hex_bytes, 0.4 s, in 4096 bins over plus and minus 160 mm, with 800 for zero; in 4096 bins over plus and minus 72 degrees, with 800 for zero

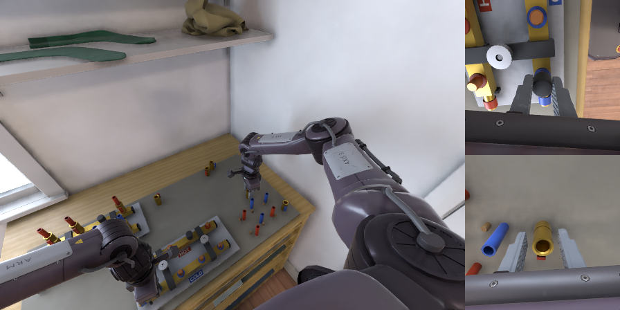R 76 713 538, 0 100 0, -30 0 95, 40. L -231 678 163, 0 100 0, 42 0 -91, 23. Base. Camera 764, 0 67 74, 100 0 0

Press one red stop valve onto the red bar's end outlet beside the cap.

7F97F483A809802804FFF80080D928800800800FFF800800800
